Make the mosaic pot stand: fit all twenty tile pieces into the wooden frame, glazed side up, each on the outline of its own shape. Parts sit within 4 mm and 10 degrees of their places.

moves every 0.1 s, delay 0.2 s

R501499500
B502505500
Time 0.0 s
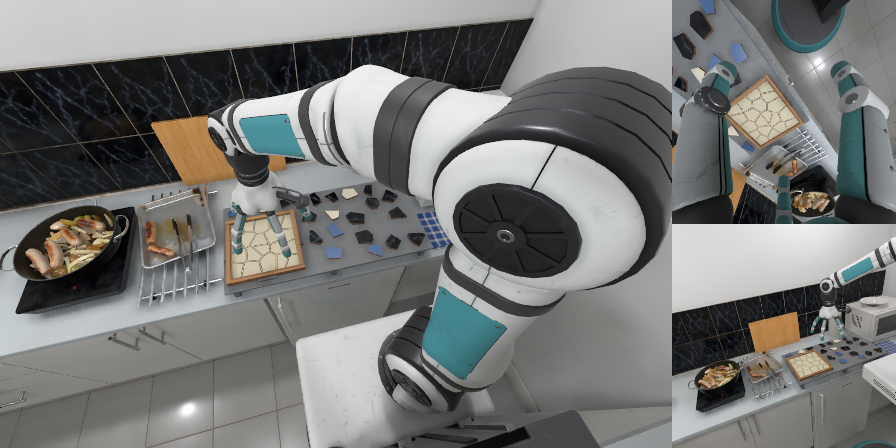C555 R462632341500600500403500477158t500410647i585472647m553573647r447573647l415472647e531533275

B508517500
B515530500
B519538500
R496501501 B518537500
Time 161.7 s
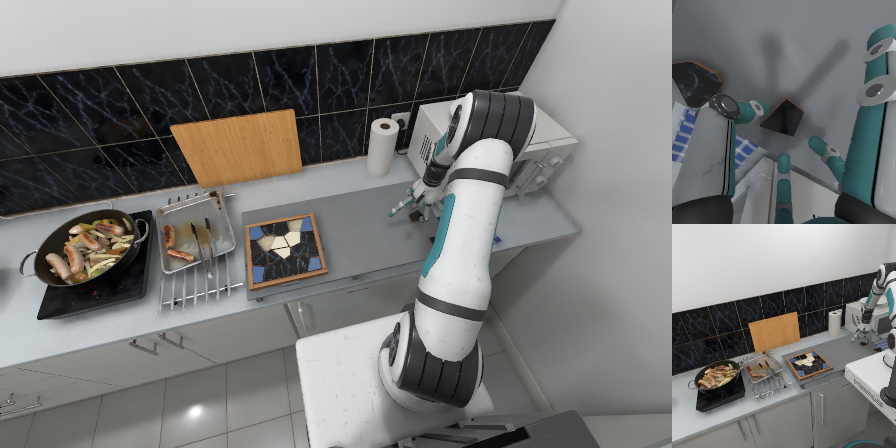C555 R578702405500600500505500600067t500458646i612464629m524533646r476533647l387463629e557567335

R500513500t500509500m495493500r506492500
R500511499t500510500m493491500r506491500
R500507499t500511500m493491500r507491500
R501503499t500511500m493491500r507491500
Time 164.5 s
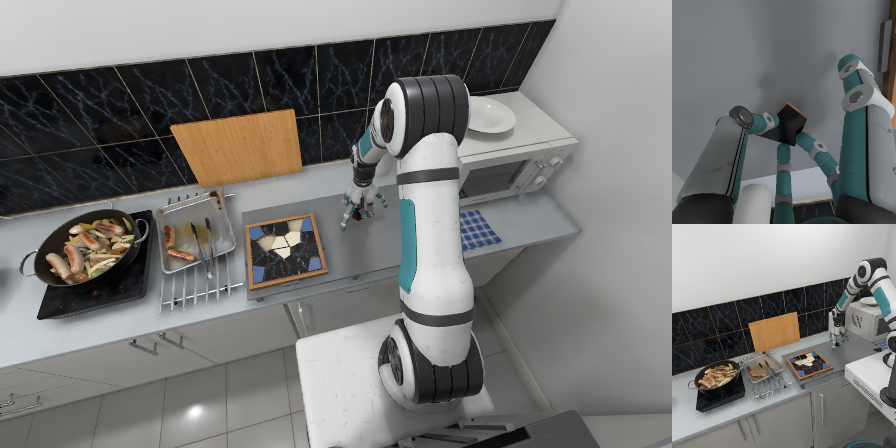C555 R515696400501600500439501579032t500476646i592470644m514519646r486519647l408470644e527559331

R437499493500480501500t500505498i499500500m497496498l501500500
R437500493500479501500t500506497
R438501493500479501500t500505498i501500499m497497498r504496498l499499499
R444504493500482501500m497496498r504495498
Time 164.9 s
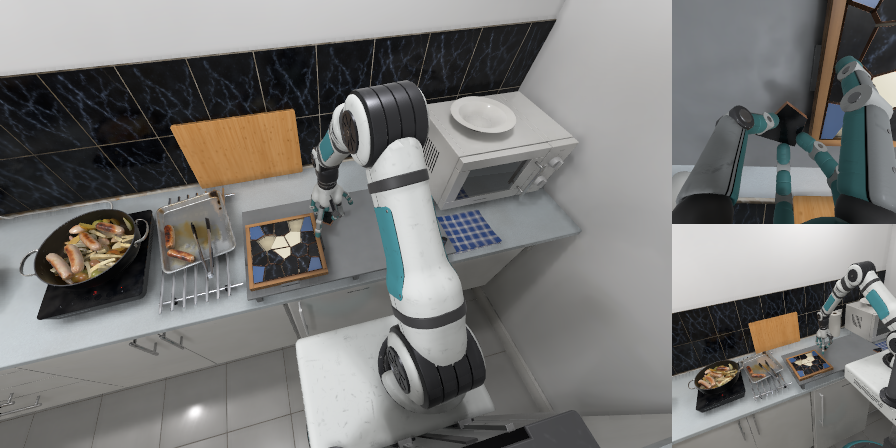C555 R487696397500600500418501557032t500476646i590471644m514519646r486519647l410471644e514562329

R452506494500485501500i502500499l498500500
R467507496500489501500t500506497i501500500m496496498r504495497l499500500
R480507498501493501500t500505497m497497498r504496497
R492504498i500499500
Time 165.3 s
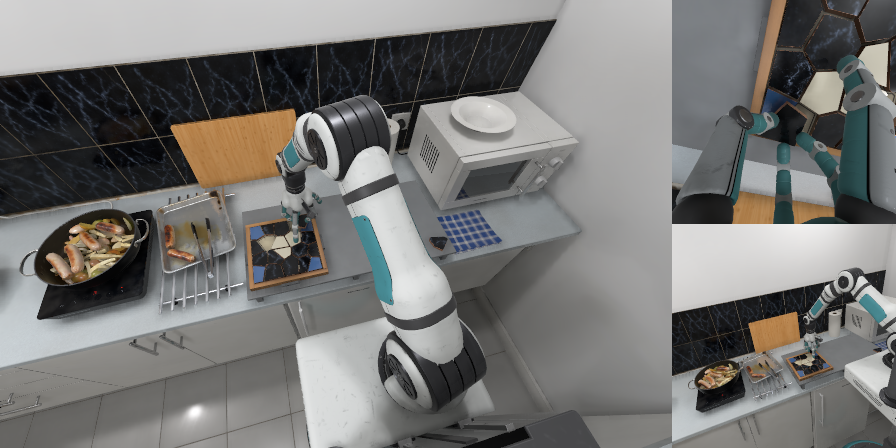C555 R467699395500600500407501536032t500476647i592471644m514519646r486519647l408470644e504567329

R499500499500499500500t500505498i501499500l499500499
R502499499r504496498
hold
R501499499500500501500
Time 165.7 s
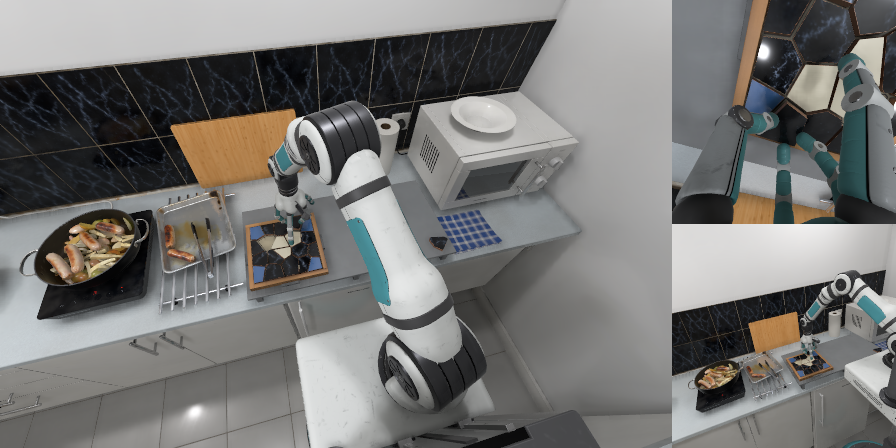C555 R464700395501600500406501533032t500476646i593470643m515519646r486519647l408470643e502569330

hold
R502500500i501500499l499499500
R501502500
R500504500500499500500
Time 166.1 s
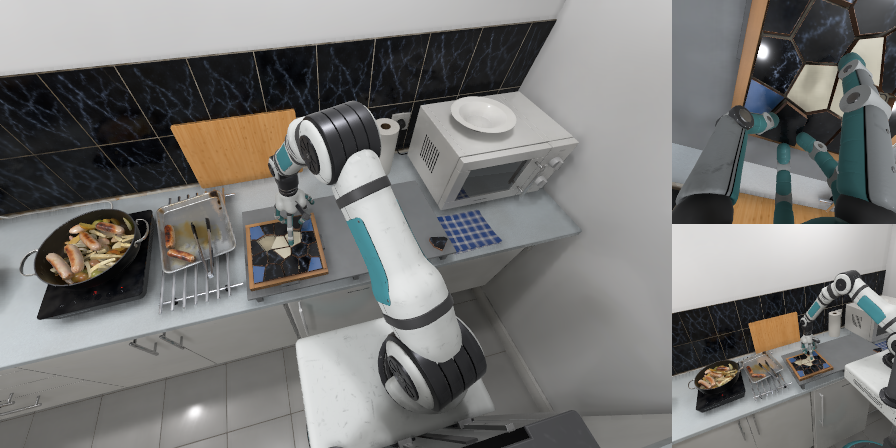C555 R464701395500600500406500533032t500476646i593470643m515519646r486519647l407470643e502569330

R500505500
R501504500
R502504499
R502503499
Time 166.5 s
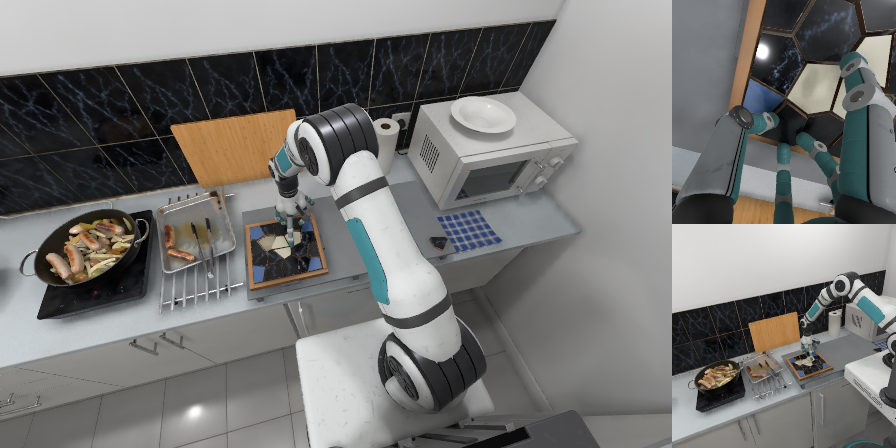C555 R464703395500600500405500532032t500476646i594469643m515519646r486519647l406469643e502570331

hold
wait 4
R502498499
hold
R502499500
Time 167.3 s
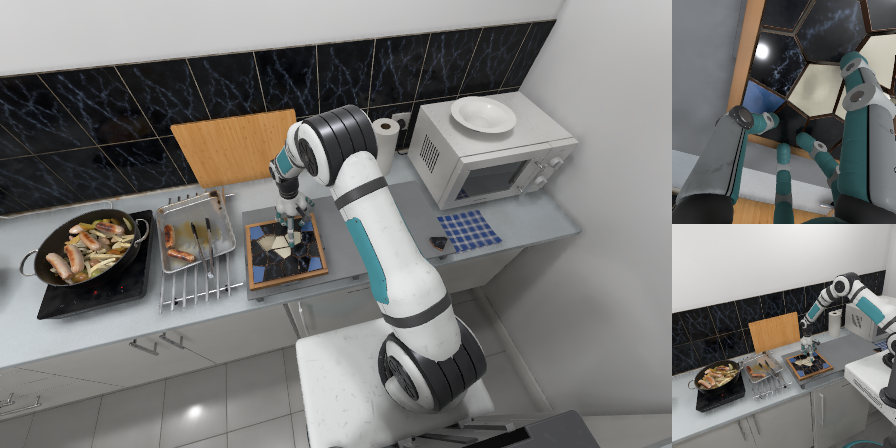C555 R464704395500600500405500532032t500476646i594469643m515519646r486519647l406469643e502571331

hold
hold
R501498499t500504498m498498499r503497498l499500499
Rt500496499i507498496m502504499r498504499l493498496
R501497499t500485500i513496491m508512500r492512500l486496490
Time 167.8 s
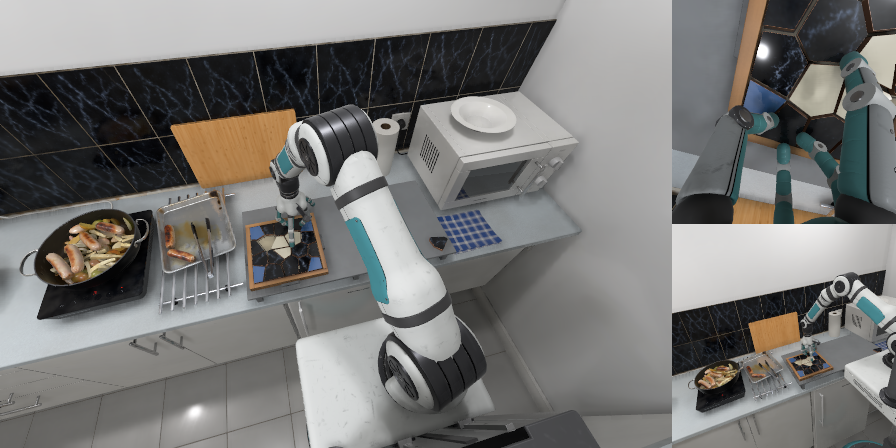C555 R464704395500600500405500532032t500476646i594469643m515519646r486519647l406469643e502571331

R502495499t500480501i513496491m511516501r489516501l485495489
R502492499i512496491l489496491
R503490499i508497493r495507500l493498495
R509488498l496499497
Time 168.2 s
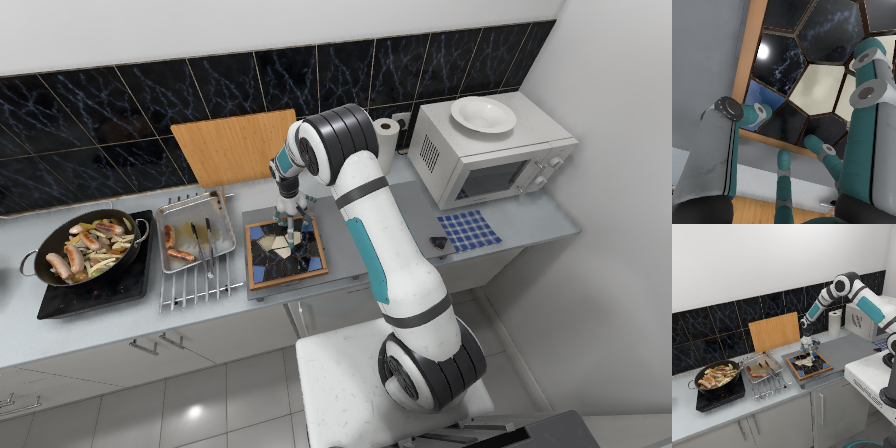C555 R464702395500600500405500532066t500458647i609465633m524533647r476532647l391464632e502570331

R520488496500501500500
R538491494500502500500
R553493493500503500500
R562495492500503500500
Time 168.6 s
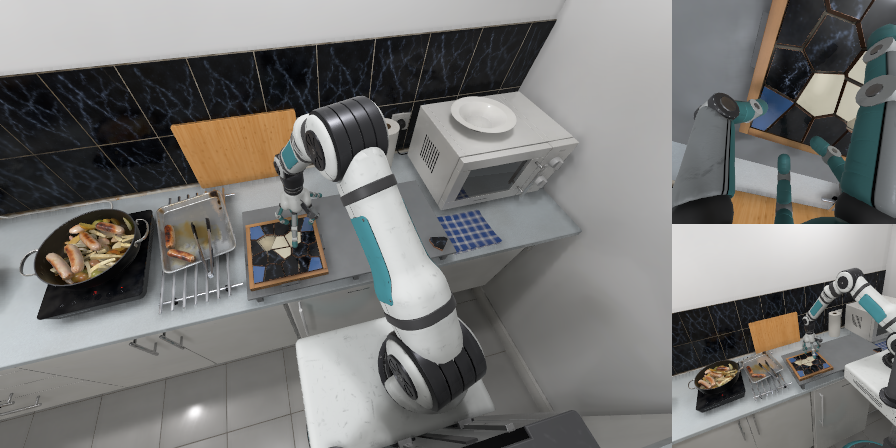C555 R473698394500600500406500534071t500456647i613463629m526535647r474535647l387463629e507564329

R564497490500503500500
R565498490500503500500
R565498491500503499500
R565499491500503499500
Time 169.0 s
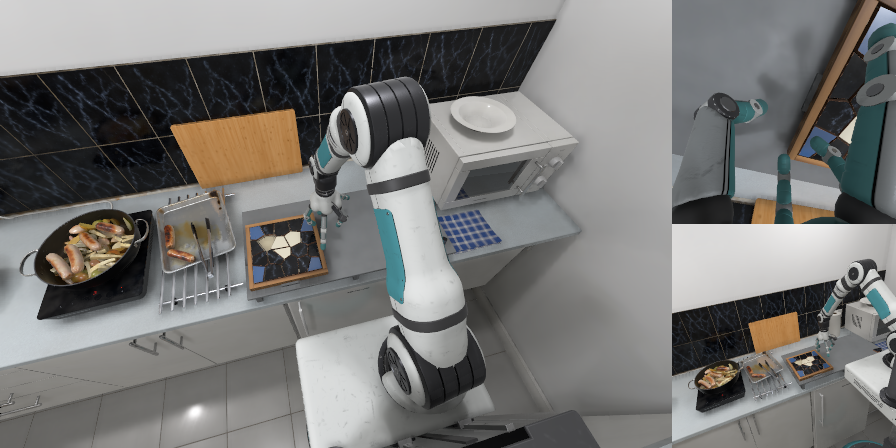C555 R499697390499600500407499538071t500456647i613463629m526535647r474535647l387463629e520557327

R564499490500503499500
R565499490500503500500
R565499490500503500500
R565499491500503499500
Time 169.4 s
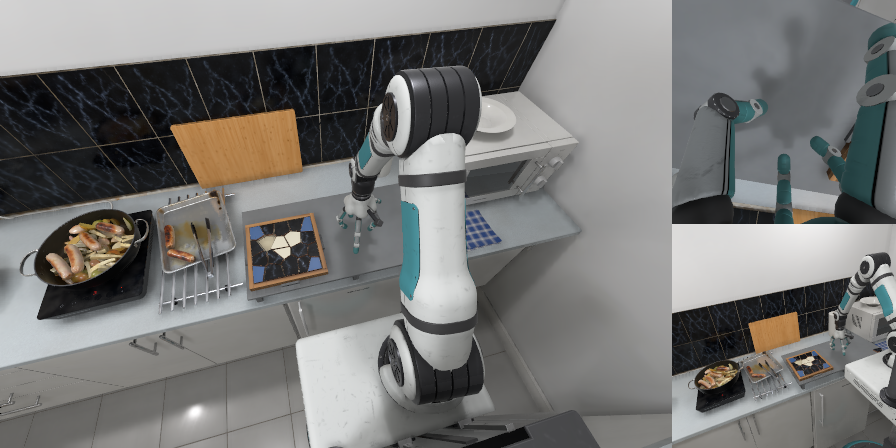C555 R526697386499600500409499542071t500456647i613463629m526535647r474535647l387463629e533553325

R564499491500503499500
R564499491500503499500
R564500490500503499500
R564501490500503499500
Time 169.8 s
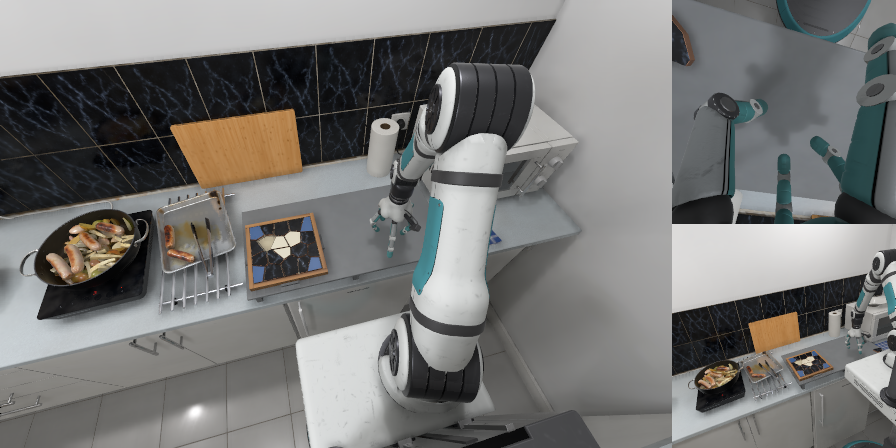C555 R554697382499600500411499546071t500456647i613463629m526535647r474535647l387463629e546552323

R563502491500503499500
R557504492500503499500
R549507493
R535509495500501499500
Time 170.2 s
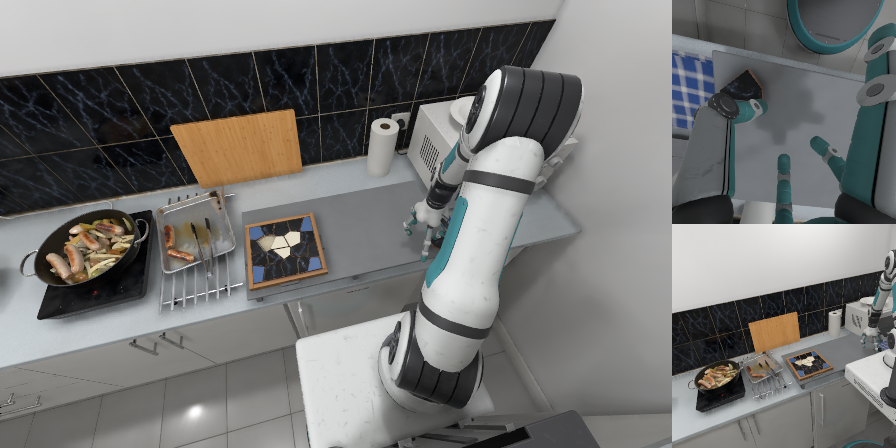C555 R580698379499600500413499550071t500456647i613463629m526535647r474535647l387463629e558554322

R521509496500501499500
R509505498
hold
hold
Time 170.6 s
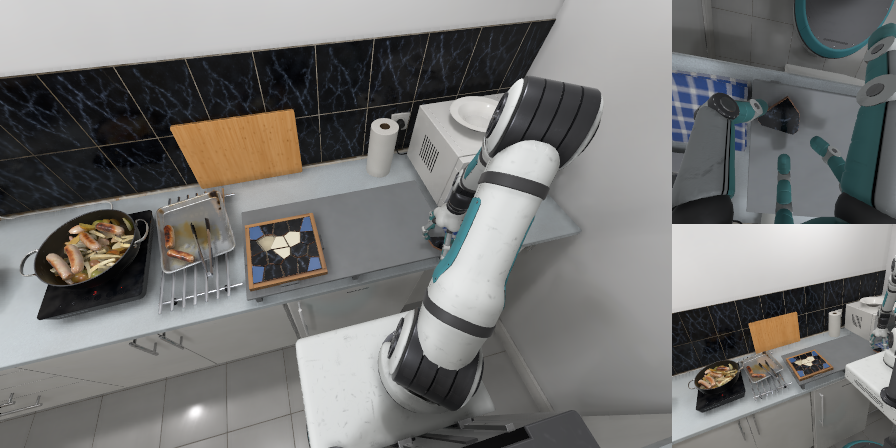C555 R591702377499600500414499551071t500456647i613463629m526535647r474535647l387463629e564557323

hold
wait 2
R499499499
R498499499
hold
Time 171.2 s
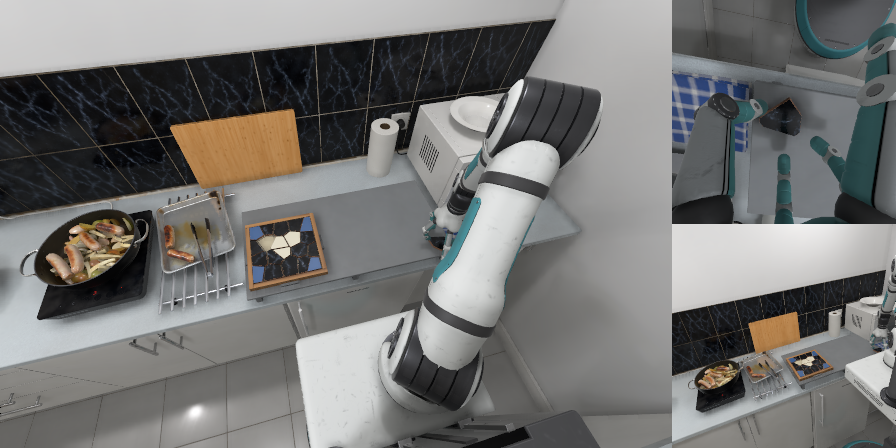C555 R591702377500600500414500551071t500456647i613463629m526535647r474535647l387463629e564557323

hold
hold
R500505498500501500500t500504500m498497500r502497500
R500510498t500507500m495494500r504494500
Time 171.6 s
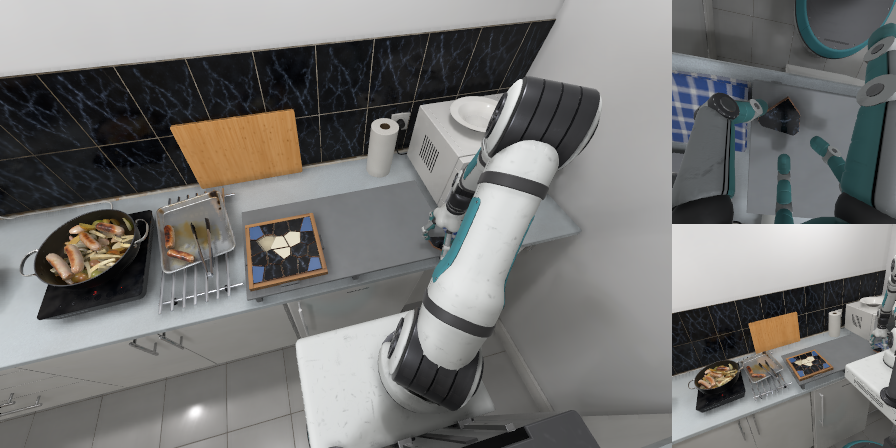C555 R590702377500600500414500551071t500456647i613463629m526535647r474535647l387463629e564557323

R500512499500501500500t500510500m494491500r506492500
R500511499t500511500m493491500r507491500
R499508499t500511500m493491500r507490500
R499504499t500511500m493491500r507490500
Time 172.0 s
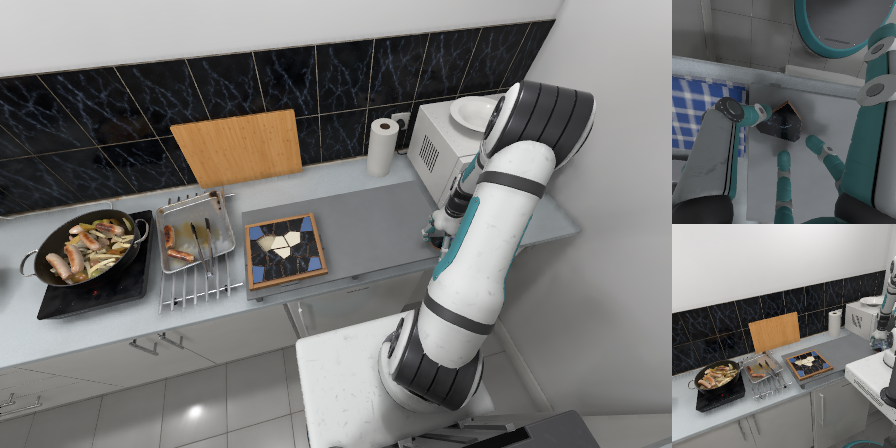C555 R590707377500600500415500552051t500467647i613463629m520527647r480527647l387463629e565560326

Rt500503499i500500501m498497499r502498499
Rt500507497i497501503m496494497r503495497l502501502
Rt500509496i494502505m494491496r505494497l506502505
Ri492503507l507502506
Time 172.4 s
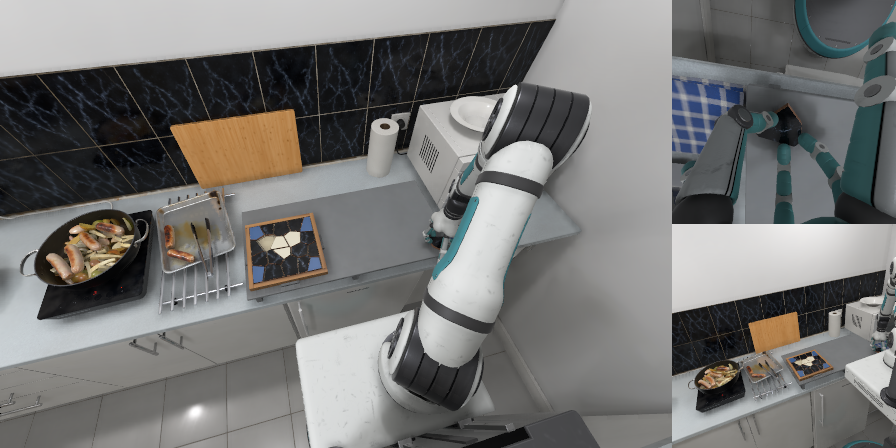C555 R590708377500600500415500552036t500474646i613463629m516522647r485520646l387464629e566560326

Ri494502505l506502505
Ri496501503l506502505
Rm494492496l506502505
R500498498i499501501l506502504
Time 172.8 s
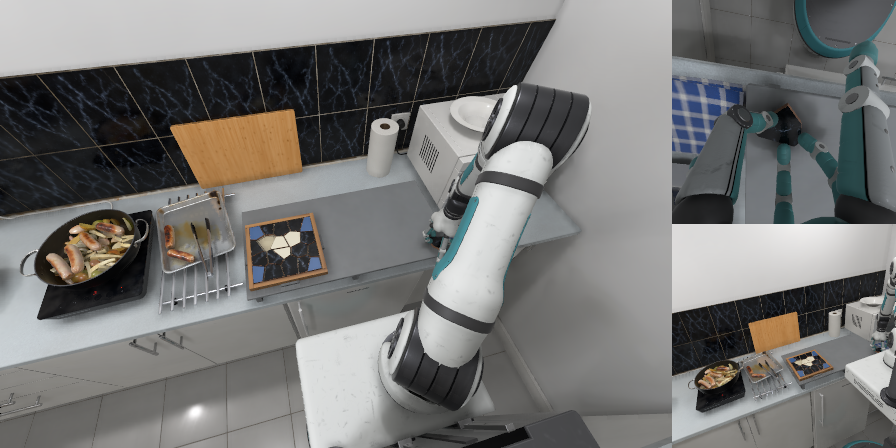C555 R590708377500600500415500552035t500475647i602467639m516521647r485520647l395466636e566560326

R500495498
R501488499
R499483499500501500500l505501503
R492481499500503500500l506502503
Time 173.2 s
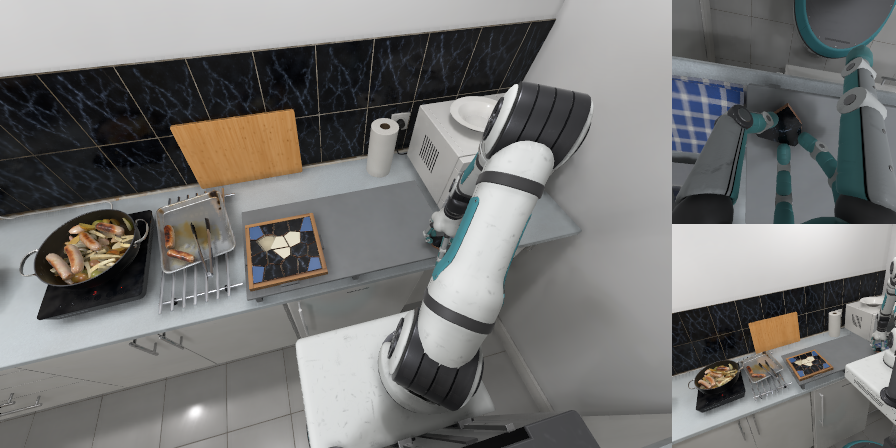C555 R590705377500600500415500552035t500475646i600468640m516521647r485520647l401468640e565559325

R481483499500506500500
R464486499500512500500
R449490499500518500500i499500500l504501502
R441493498500521500500
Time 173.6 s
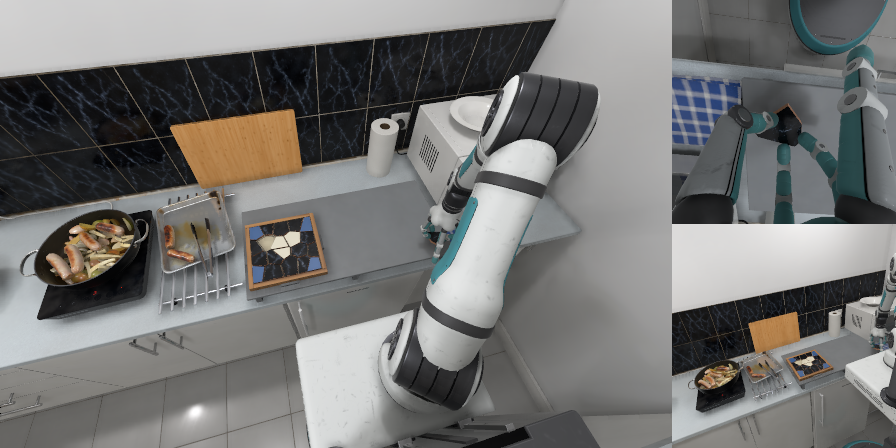C555 R582699377500600500420500561035t500475646i600468640m516521647r485520647l407470643e559554321

R439495498500522501500
R438496499500522501500i496501502
R438497499500522501500i494502503
R438498499500522501500
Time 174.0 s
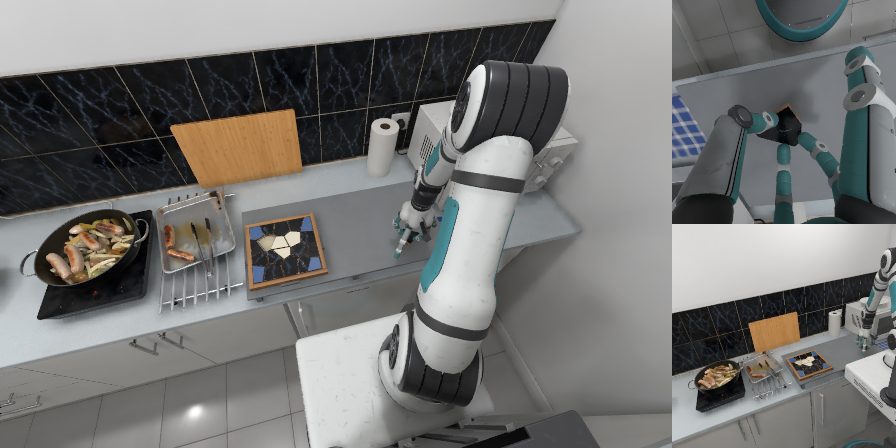C555 R556697377500600500444500583035t500475646i598468641m516521647r485520647l410471645e547550320

R439499498500523501500i495502503
R439499499500523501500i495501502
R439499499500522501500
R438499499500522501500
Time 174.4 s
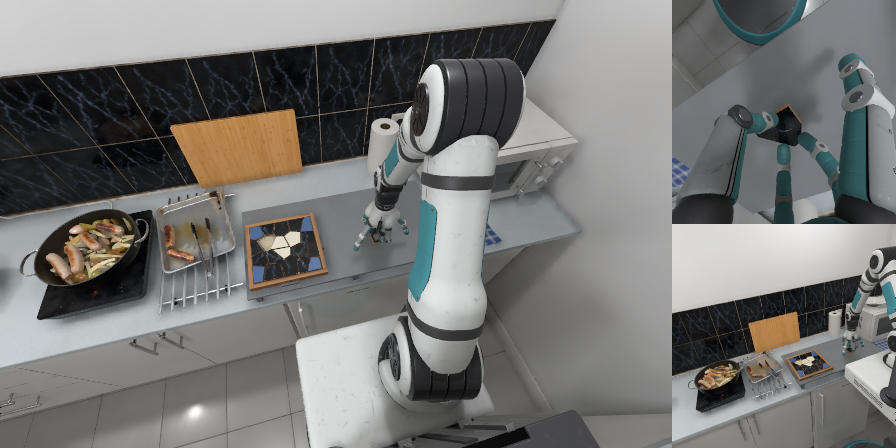C555 R530696377500600500474500597035t500475646i591471644m516521647r485520647l411471645e534549320

R438499499500522501500
R439499499500522501500
R439499499500522501500
R439499499500522501500
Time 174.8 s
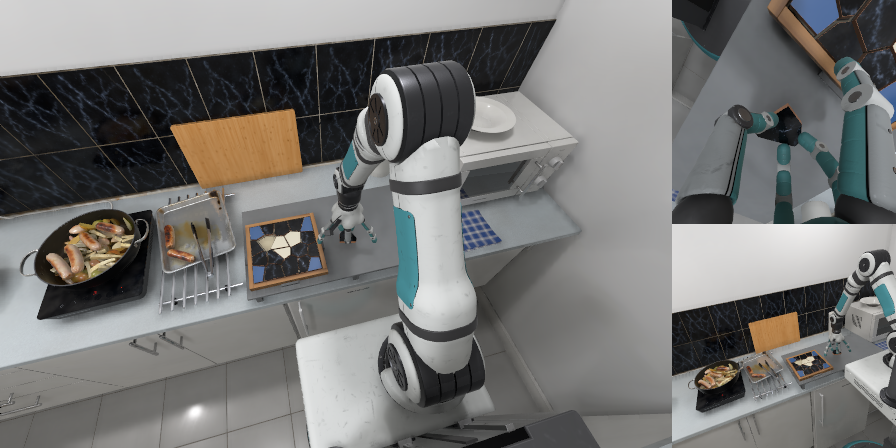C555 R503696377501600500507500600035t500475646i589471645m516521647r485520647l411471645e521551320

R439499500500522501500
R439499500500523501500
R439499500500523501500
R440500499500522501500
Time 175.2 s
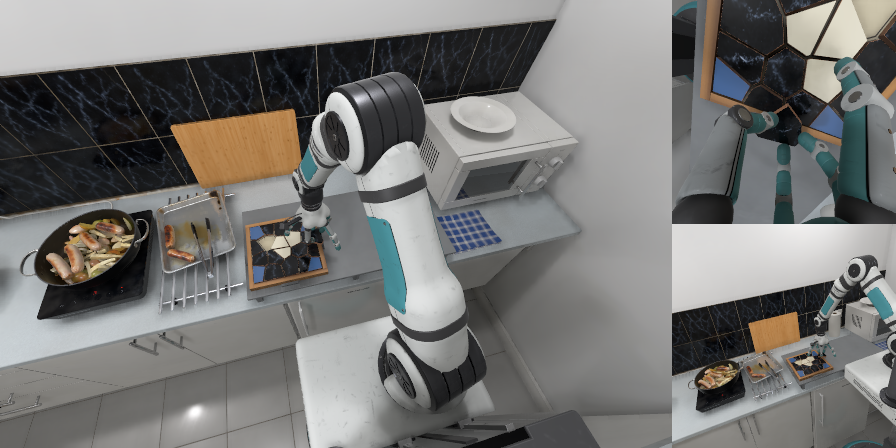C555 R477696377501600500539500592035t500475646i589471645m516521647r485520647l411471645e509555320

R441502499500521501500
R446504499500520501500
R454506499501517501500
R468507499501512501500
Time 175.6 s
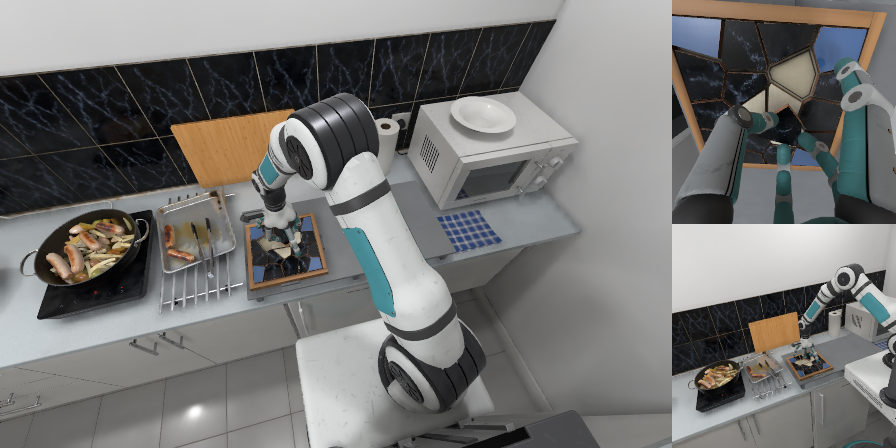C555 R451697377501600499566500575035t500475646i589471645m516521647r485520647l411471645e497563320

R481507499500508501500
R492503499
R499500499
hold
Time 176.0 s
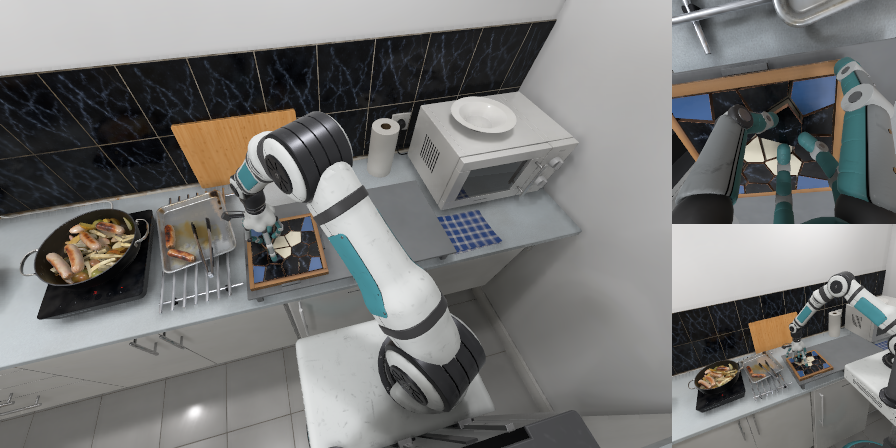C555 R441700377500600499576500566035t500475646i589471645m516521647r485520647l411471645e491568321

hold
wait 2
R503499500
hold
hold
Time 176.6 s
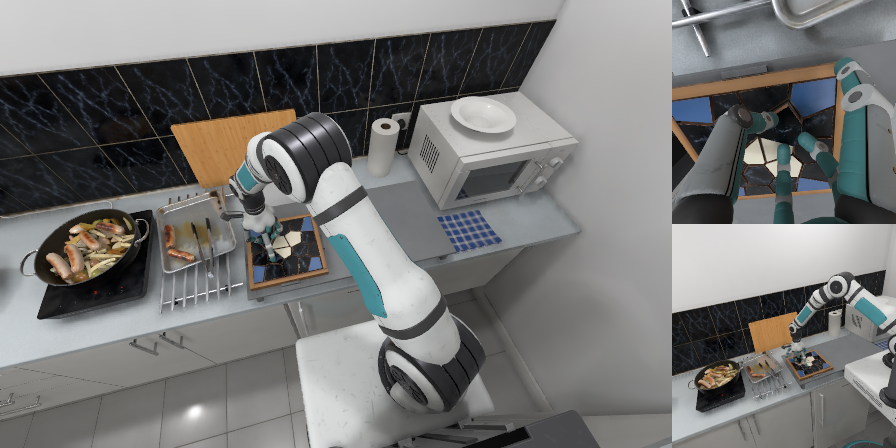C555 R441700377500600500575500566035t500475646i589471645m516521647r485520647l411471645e491568321

hold
hold
R501502499
R501504500
R501505500
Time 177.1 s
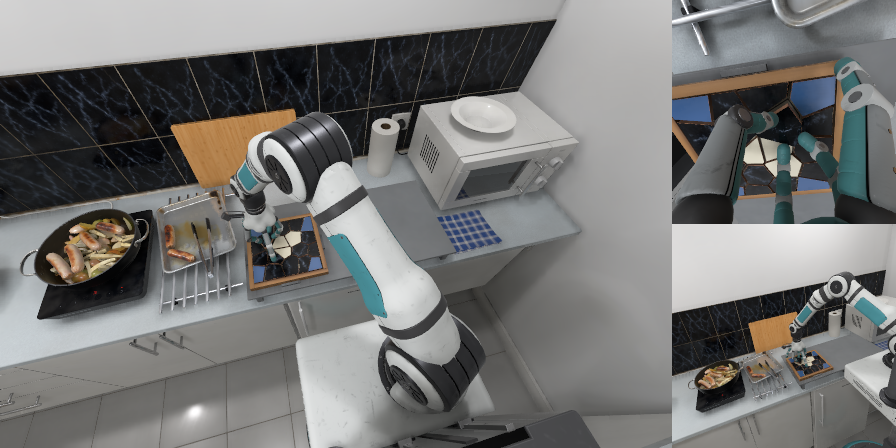C555 R441701377500600500575500566035t500475646i589471645m516521647r485520647l411471645e491568321

R501505499
R502504499
R501502499
hold
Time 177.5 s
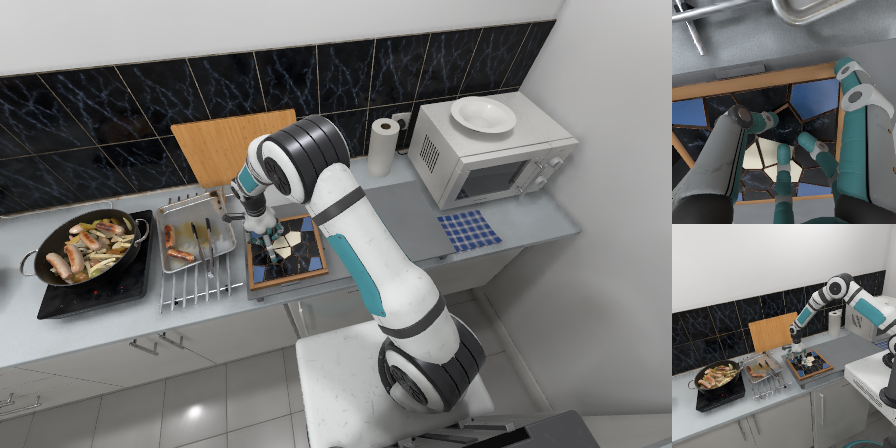C555 R441703377500600500575500566035t500475646i589471645m516521647r485520647l411471645e491570322

R501499499
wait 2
Rt500506497i502500499m495495497r503496497l499500499
Rt500493500i510497495m503505499r496507500l490497494
R501497500t500476501i518495490m512518500r486520500l483495490
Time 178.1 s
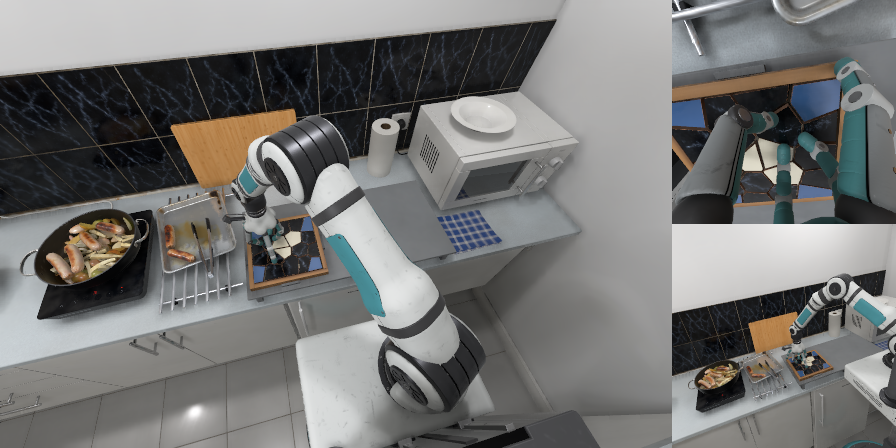C555 R441704377500600500575500566035t500475646i589471645m516521647r485520647l411471645e490570322

R501495500t500470501i516495489m516524500r483524501l482494489
R501492499i512496491m513519500r487518500l486496489
R502489499i507497493
R502484498500499500500i507498493r497504499
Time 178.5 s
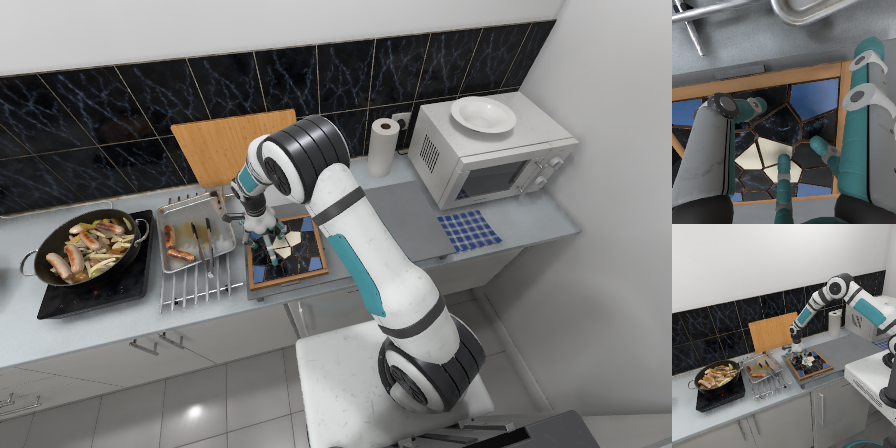C555 R441702377500600500575500566087t500447647i607466635m530541647r470541647l391465633e491569322

R502480497500498500500i504499496l498499498
R503472494500495500500i504499496
R505466490500492500500
R507464485500490500500
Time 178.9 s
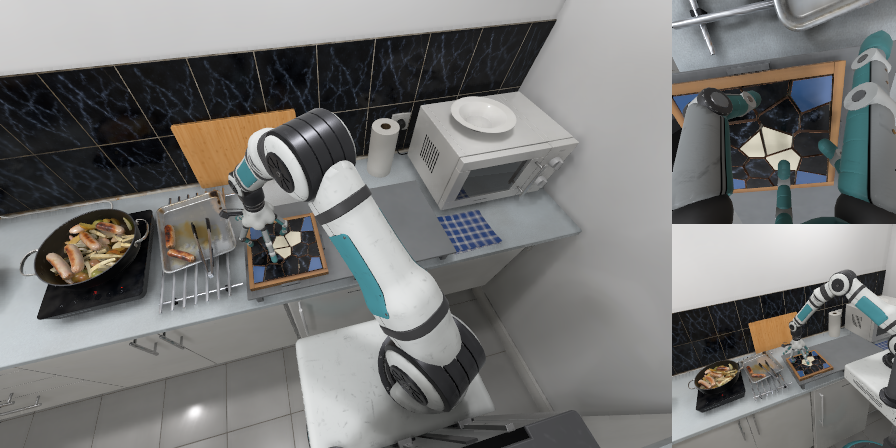C555 R442694376500600500573500569095t500445647i609465633m532545647r468545646l392465634e494564319

R508467482500488500500l496499496
R507471482500488499500
R507476484500489499500l495498495
R505484488499492500500
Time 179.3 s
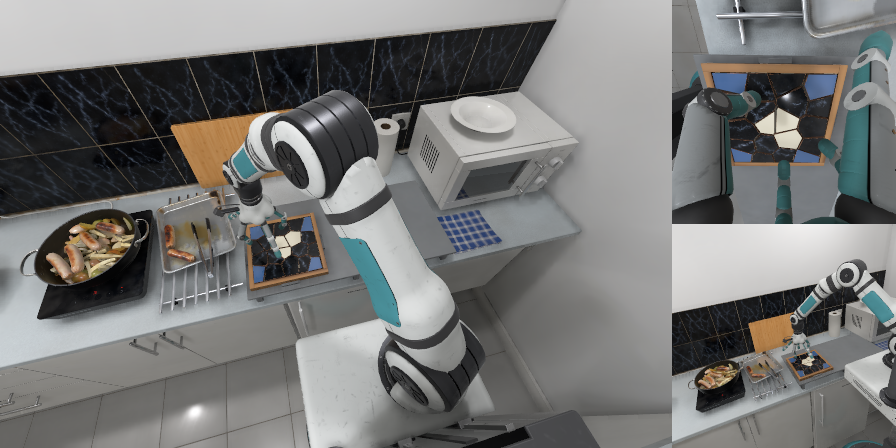C555 R444680370500600500560500580095t500445647i609465633m532545647r467545646l392465634e499554311

R504490492499495500500
Rl498499498
R502498498l498499498
hold
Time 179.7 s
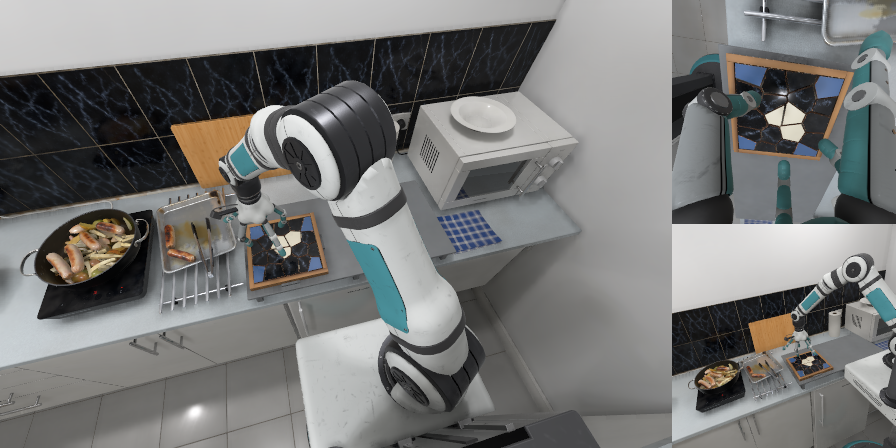C555 R445675366500600500553500585095t500445647i609465633m532545647r467545646l391464632e501550307

Rl496499496
hold
hold
hold
